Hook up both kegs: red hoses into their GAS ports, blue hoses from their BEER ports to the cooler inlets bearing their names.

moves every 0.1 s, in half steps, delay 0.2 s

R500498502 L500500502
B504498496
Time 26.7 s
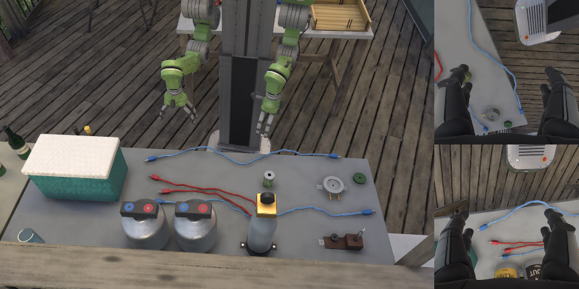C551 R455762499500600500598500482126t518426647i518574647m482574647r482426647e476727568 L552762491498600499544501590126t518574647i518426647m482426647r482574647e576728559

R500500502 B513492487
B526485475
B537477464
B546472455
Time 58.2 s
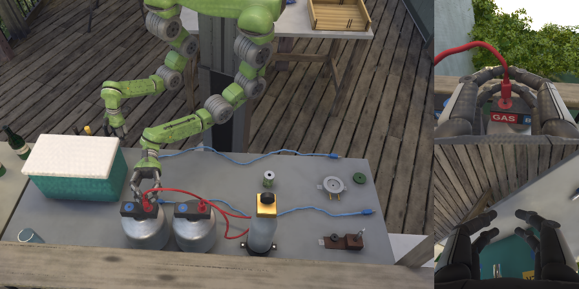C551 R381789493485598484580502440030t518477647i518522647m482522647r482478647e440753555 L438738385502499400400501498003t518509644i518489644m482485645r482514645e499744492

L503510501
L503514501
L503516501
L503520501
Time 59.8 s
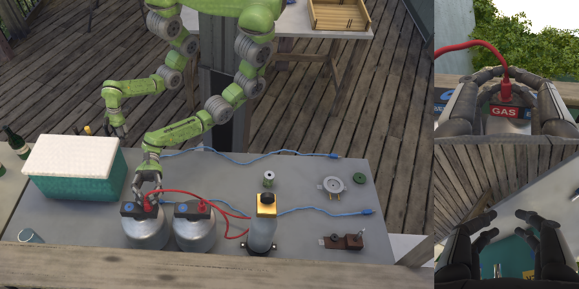C551 R381789493485598484580502440030t518477647i518522647m482522647r482478647e440753555 L438742385502496400400500498003t518509644i518489644m482484645r482514645e499745492

L502558499r500458472
L505564502t500474484m500541473
L500502496502500499500
L503502496502500499500
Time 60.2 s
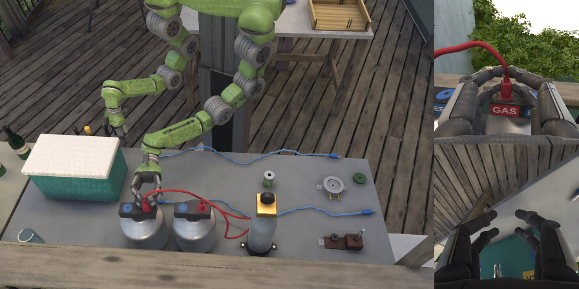C551 R381789493485598484580502440030t518477647i518522647m482522647r482478647e440753555 L437743385502495400400499498003t518509644i518489644m482485646r482515646e498746491

hold
hold
hold
hold
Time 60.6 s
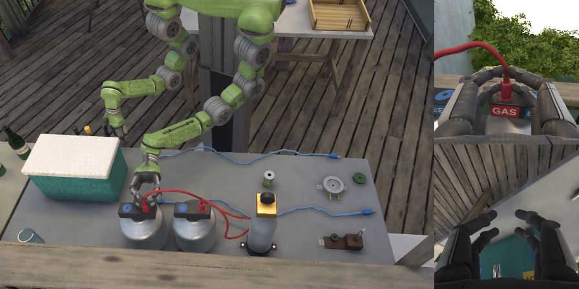C551 R380789493485598484580502440030t518477647i518522647m482522647r482478647e440754555 L437742384502495400400499498003t518509644i518489644m482485645r482514646e498746492

L504498498
L504492498
L504490498
hold
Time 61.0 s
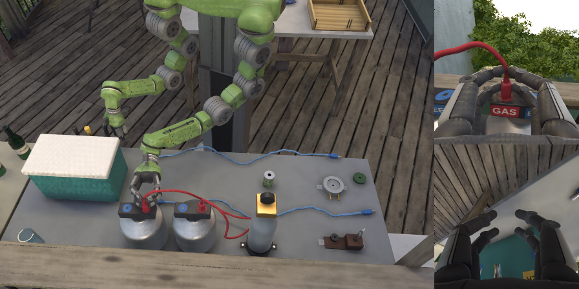C551 R381789493485598484580502440030t518477647i518522647m482522647r482478647e440754555 L437742384502496400400499498003t518509644i518489644m482485645r482514646e498745492

hold
L504498503500500500500
hold
R503500501
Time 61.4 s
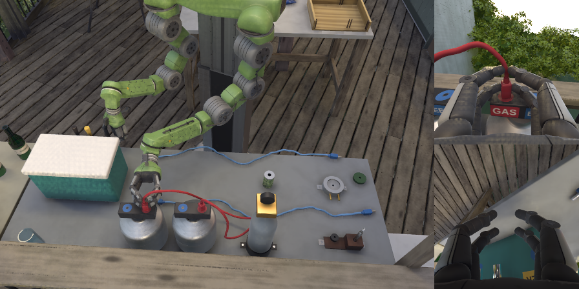C551 R380789493485598484580502440030t518477647i518522647m482522647r482478647e440753555 L437742384502496400400500498003t518509644i518489644m482485645r482514646e498745492

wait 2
Lt500480488i500529483m500534480r500464479
Lt500496497i500510495m500515493r500485493
Lt500511502i500492502m500496500r500504500
Lt500514502i500487503m500492501r500508501
Lt500515502i500485503m500491501r500509501
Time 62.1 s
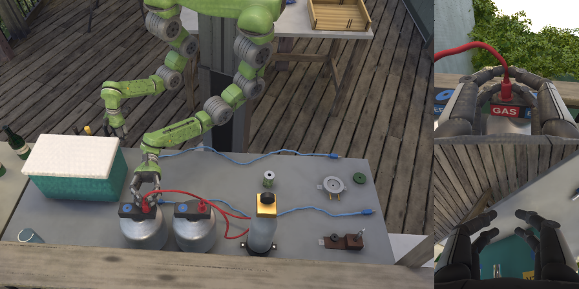C551 R381789493485598484580502440030t518477647i518522647m482522647r482478647e440754555 L437742384502497400400500498004t518509645i518490644m482485646r482515646e498745492

Lt500507501
Li500497500m500497500r500503500
Lt500499500m500500501r500499500
L502496504498500501500m500501500r500499500
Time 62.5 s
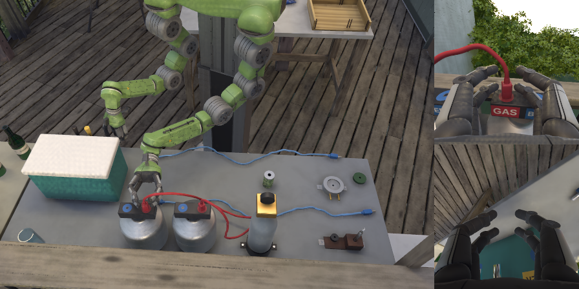C551 R381789493485598484580502440030t518477647i518522647m482522647r482478647e440754555 L437742384502496400400500498032t518524647i518476647m482477646r482523647e498745492

L502490508i500501500
L507484523500502504500
L512478541500502509500
L522462552500504518500
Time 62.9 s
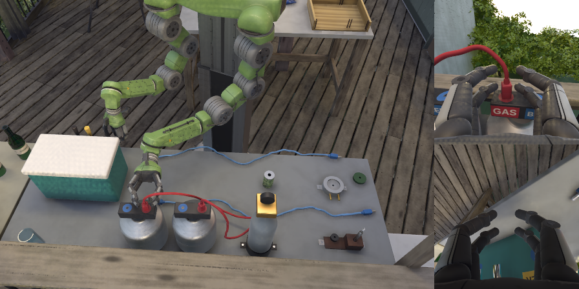C551 R381789493485598484580502440030t518477647i518522647m482522647r482478647e440754555 L437741385502496400400499498031t518523647i518476646m482477647r482523647e499745492

L531444556501508529500
L545426544501512540500
L556414525502512548500
L561410504504512552500
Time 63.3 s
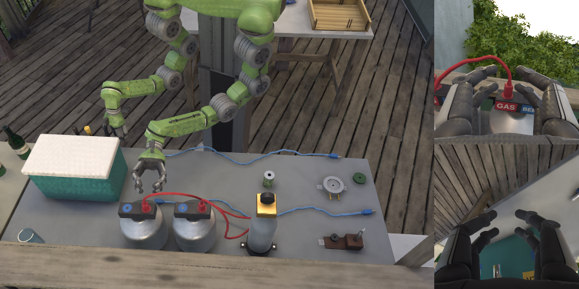C551 R381789493486598484580502440030t518477647i518522647m482522647r482478647e440754555 L440734395499497400401486502031t518523647i518477646m482477646r482523647e506747499

L560412489503514550500
L552426482502512542500
L539442484501508533500
L524462490501504520500
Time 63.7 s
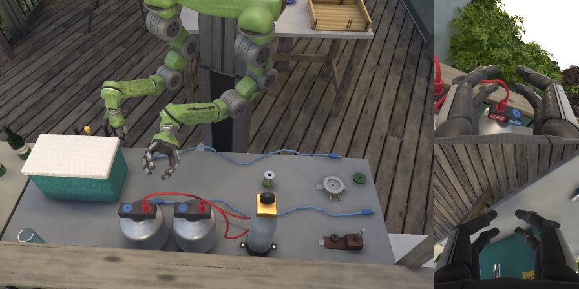C551 R381789493485598484580502440030t518477647i518522647m482522647r482478647e440754555 L452715397489497401413452511031t518523647i518477646m482477646r482523647e515746503

L515478494499502512500
hold
hold
hold
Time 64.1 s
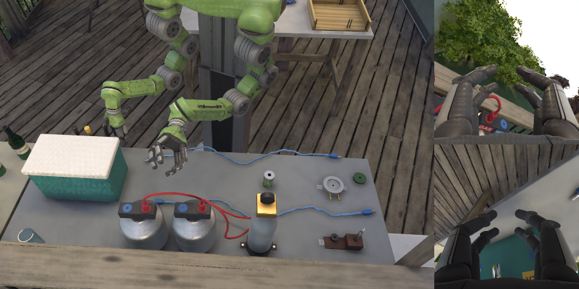C551 R381789493485598484580502440030t518477647i518522647m482522647r482478647e440754555 L458706394486496401423437514031t518523647i518477646m482477646r482523647e517745502

L503498501
L512494496497498499500
L531486486491494496500
L552474475484488490500
L576464468478482484500
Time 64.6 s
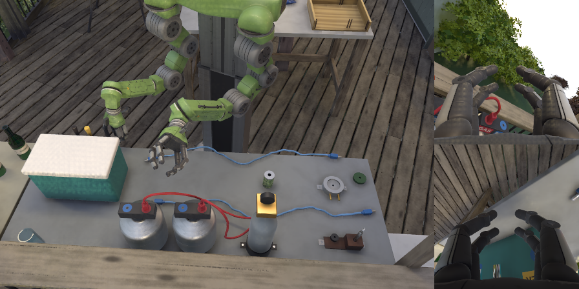C551 R381789493485598484580502440030t518477647i518522647m482522647r482478647e440754555 L459706393486495401423437514031t518523647i518477646m482477646r482523647e517745502

L598454463471476479500
L616450463467472472500
L629446467464468465500
L640444475464464458500
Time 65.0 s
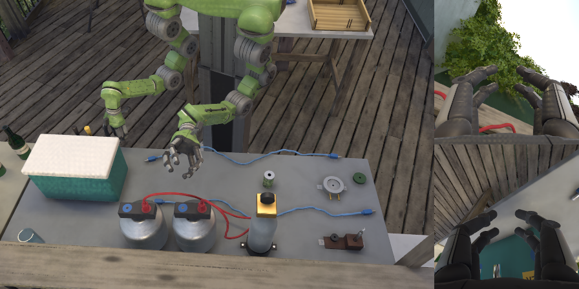C551 R381789493485598484580502440030t518477647i518522647m482522647r482478647e440754555 L474698387497480402415448513031t518523647i518477646m482477646r482523647e520746501

L645448484466462448500
L644456491471460440500
L642470496479458434500
L642486501487456428500
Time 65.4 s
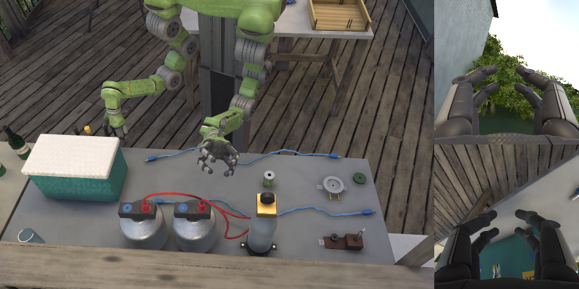C551 R381789493485598484580502440030t518477647i518522647m482522647r482478647e440754555 L503686381510455411402480500031t518523647i518477646m482477646r482523647e525749499

L640506502499454424500
L643528502511452425500
L649548504521452428500
L656566509533450433500e524514519
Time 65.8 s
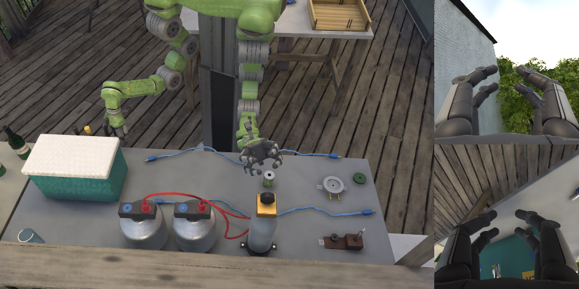C551 R381789493485598484580502440030t518477647i518522647m482522647r482478647e440754555 L533683380508442419410531469031t518523647i518477646m482477646r482523647e532754500

Re499500498 L663580519541450440500e519514519
L671592531548450450500
L672598546551450460500
L667596562551452467500
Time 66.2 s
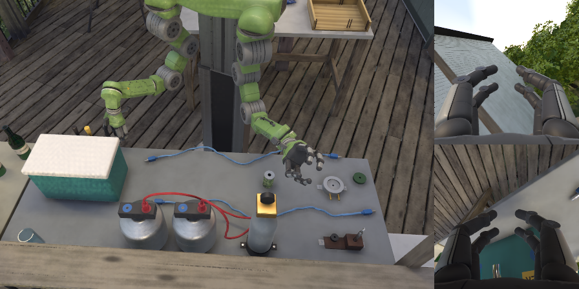C551 R381789493485598484580502440030t518477647i518522647m482522647r482478647e440754555 L566697381512457411452576457031t518523647i518477646m482477646r482523647e537759503

L657592576550456474500
L641584585547458482500
L618574585542462490500
L594560577533468494500
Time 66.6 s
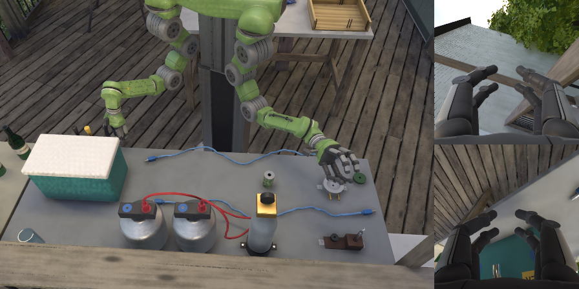C551 R381789493485598484580502440030t518477647i518522647m482522647r482478647e440754555 L603718393535485408487597479031t518523647i518477646m482477646r482523647e538758508

L570544565525474496500
L545530549517482498500
L523514527509490500500
hold
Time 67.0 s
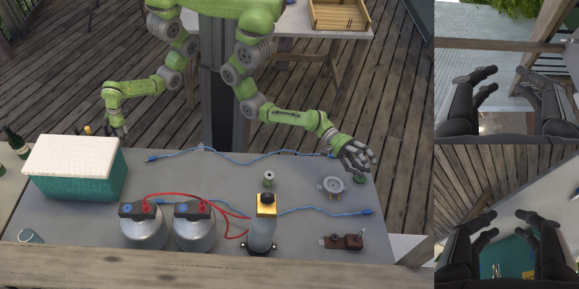C551 R381789493485598484580502440030t518477647i518522647m482522647r482478647e440754555 L625732410556505417496600503031t518523647i518477646m482477646r482523647e537757511

hold
hold
hold
hold
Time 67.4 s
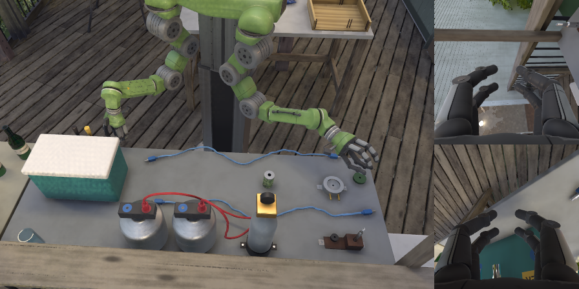C551 R381789493485598484580502440030t518477647i518522647m482522647r482478647e440754555 L628735413559508420496600507031t518523647i518477646m482477646r482523647e537756512

L496498502
hold
hold
hold
L503504501503502501500
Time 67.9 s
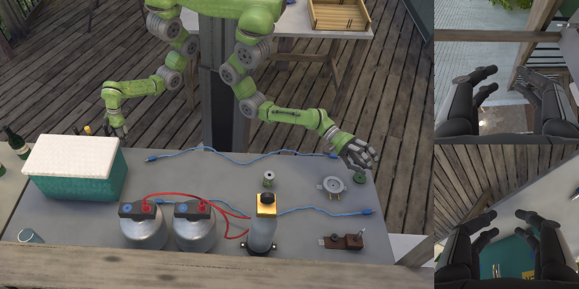C551 R381789493485598484580502440030t518477647i518522647m482522647r482478647e440754555 L628734413559508420496600507031t518523647i518477646m482477646r482523647e537756512

L505514502509504504500
L512534501521508510500
L519558502532512515500
L530584500547518521500
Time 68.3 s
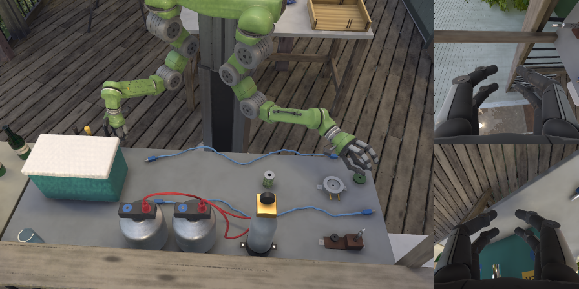C551 R381789493485598484580502440030t518477647i518522647m482522647r482478647e440754555 L628737413557513419494599512031t518523647i518477646m482477646r482523647e538756511

L536602499559524526500
L538612499564526528500
L538618496567526529500
L537616492567524529500
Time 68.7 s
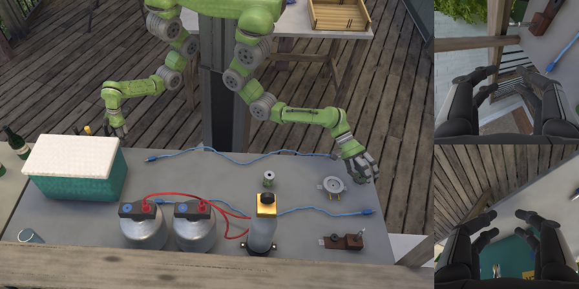C551 R381789493485598484580502440030t518477647i518522647m482522647r482478647e440754555 L634757413541550424484586548031t518523647i518477646m482477646r482523647e548752505

L530610489564524528500
L521592489555520523500
L514570488543516518500
L507542492528510510500
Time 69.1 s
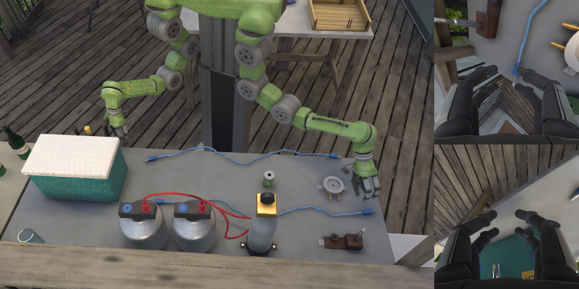C551 R381789493485598484580502440030t518477647i518522647m482522647r482478647e440754555 L641783411515586451482551584031t518523647i518477646m482477646r482523647e568741490

L503518496513506504500
hold
hold
hold
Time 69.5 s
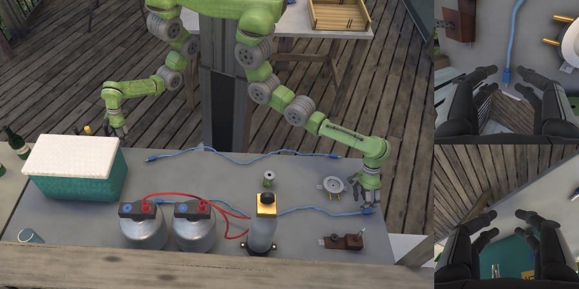C551 R381789492485598484580502440030t518477647i518522647m482522647r482478647e440754555 L642792410505594466485534593031t518523647i518477646m482477646r482523647e578733479

hold
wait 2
L502506499
L503516496500502500500
L504530491500504500500
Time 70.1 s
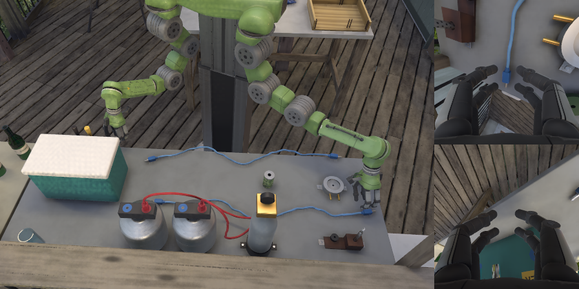C551 R381789492485598484580502440030t518477647i518522647m482522647r482478647e440754555 L642792410505594466485534593031t518523647i518477646m482477646r482523647e578733479

L508536485500506500500
L506538486
L503532489
L499524494
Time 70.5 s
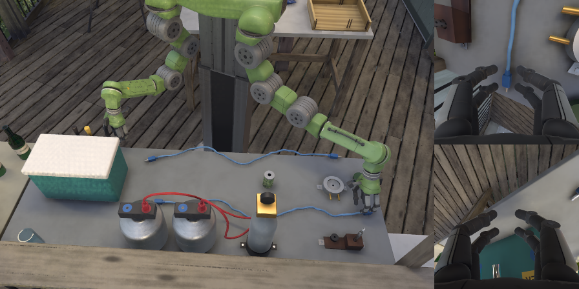C551 R381789493485598484580502440030t518477647i518522647m482522647r482478647e440754555 L643798407504594466488534593031t518523647i518477646m482477646r482523647e581733477

L499512498t500497500i500502500m500503500r500497500
L498508501t500495500i500505500m500505500r500495500
L498508501r500495500
L498510501t500496500i500505500m500505500r500495500
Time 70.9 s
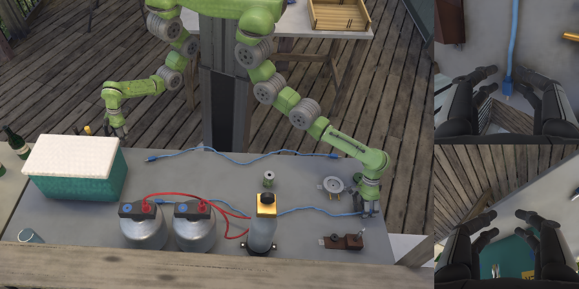C551 R381789493485598484580502440030t518477647i518522647m482522647r482478647e440754555 L644804405504594466488534593030t518522646i518477646m482477646r482523647e582733475

L498510501t500496500i500505500m500505500r500495500
L498510501t500499501i500502500m500501500r500500501
Lt500491497i500516494m500517493r500484494
Lt500481490i500530483m500533482r500470484
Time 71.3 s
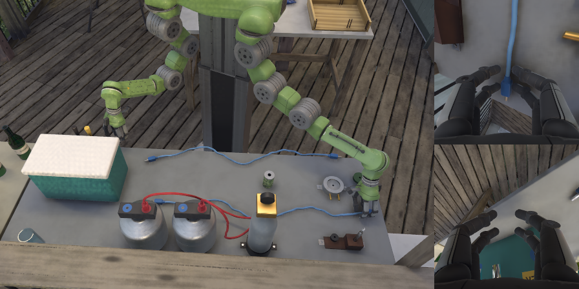C551 R381789493485598484580502440030t518477647i518522647m482522647r482478647e440754555 L644804405504594466488534593017t518515646i518483647m482482647r482517646e583733474

Lt500472483i500541473m500545471r500457472
Li500535476
Lt500475485r500460474
hold
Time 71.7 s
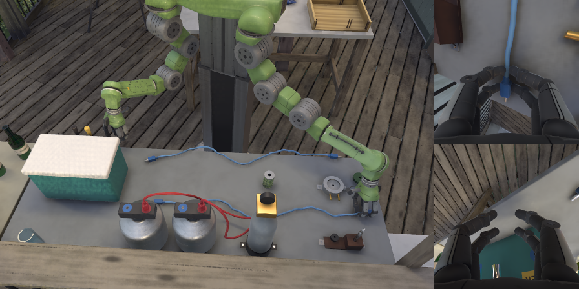C551 R381789493485598484580502440030t518477647i518522647m482522647r482478647e440754555 L644805405505594466488534593003t518510644i518491644m482483646r482514645e583733474

hold
L496498505500500500500
L495490507501500497500
L490470512503496492500
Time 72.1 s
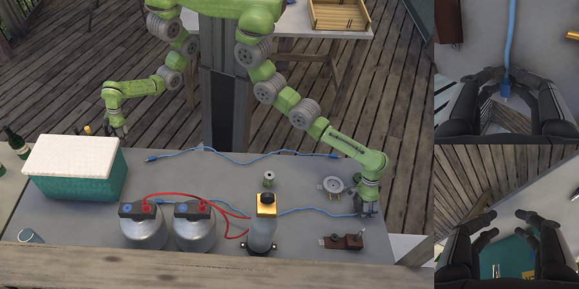C551 R381789493485598484580502440030t518477647i518522647m482522647r482478647e440754555 L644805405505594466488534593003t518510644i518491644m482484645r482514645e583733474

L483446515503494485500m500543473
L470424520507490474500
L460408523508486464500
L446398521509484457500
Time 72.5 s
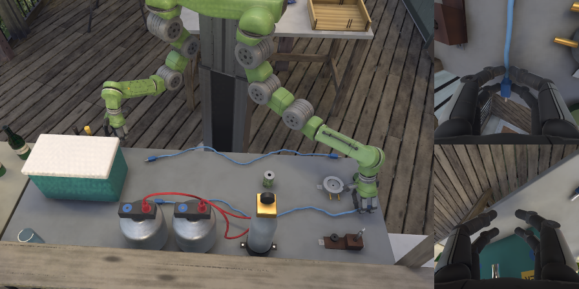C551 R381789492485598484580502440030t518477647i518522647m482522647r482478647e440754555 L642798407514594469488533594003t518510644i518491644m482484645r482514645e577736477

L437396517508484455500
L428400513507484453500e417522523
L421406509506484454500e424520519
L413412507504486455500e432516517
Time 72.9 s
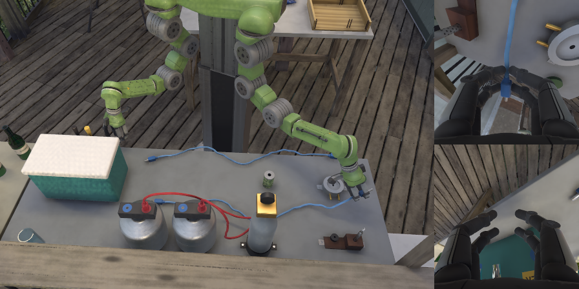C551 R381789493485598484580502440030t518477647i518522647m482522647r482478647e440754555 L631776411545586477488532594003t518510644i518491644m482484645r482514645e559741484

L409414502503488458500e439508513
L403420501500490462500e449506511
L402424497498490465500e454506506
L399430496495494469500
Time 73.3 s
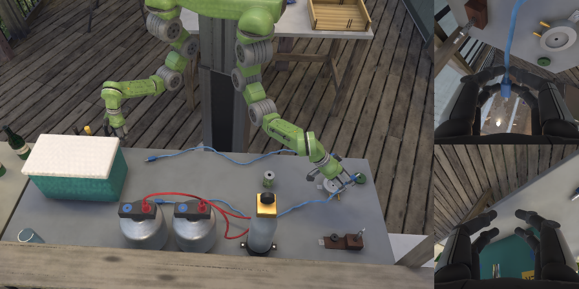C551 R381789493485598484580502440030t518477647i518522647m482522647r482478647e440754555 L613757412572568484489533594003t518510644i518491644m482484645r482514645e544745488

L396434495494496471500
L393440494493498477500
L391444494491500482500
L388450493488502486500
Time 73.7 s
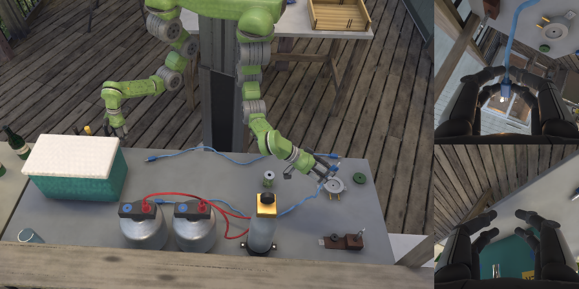C551 R381789493485598484580502440030t518477647i518522647m482522647r482478647e440754555 L592743411586549485494539592003t518510644i518491644m482484645r482514645e535745490

L386456494485504492500
L381466496483506498500
L378472500482508505500
L375480502479510511500
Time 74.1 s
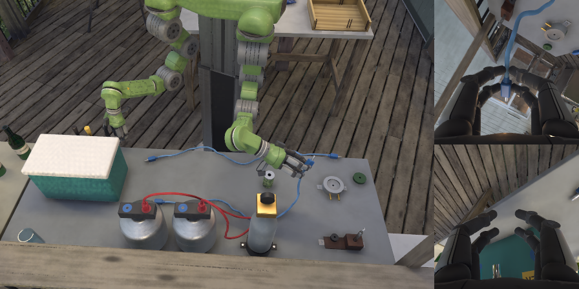C551 R381789493485598484580502440030t518477647i518522647m482522647r482478647e440754555 L568732410589540479499548588003t518510644i518491644m482484645r482514645e527744489

L373484503473512518500
L371488504471512526500
L367492504469514532500
L367496504466514538500
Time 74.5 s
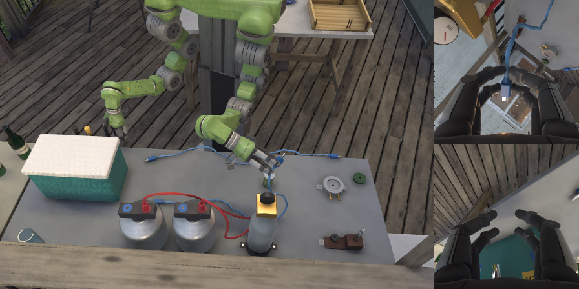C551 R381789493485598484580502440030t518477647i518522647m482522647r482478647e440754555 L541729409583544465501562578003t518510644i518491644m482484645r482514645e520743489

L368498506463514546500
L372500505461514552500
L378504504462514553500
L386506503461514556500
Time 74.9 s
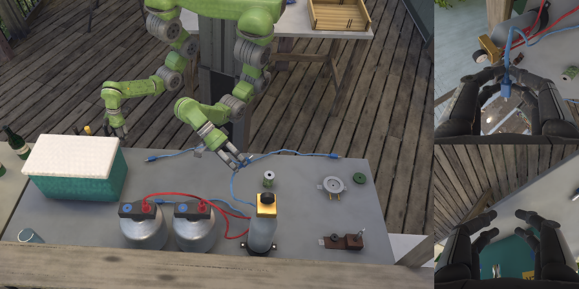C551 R381789493485598484580502440030t518477647i518522647m482522647r482478647e440754555 L512728410564553445487579560003t518510644i518491644m482484645r482514645e512741491

L394506499462512558500
L402508497463512560500
L410510495463510560500
L421510491463508560500
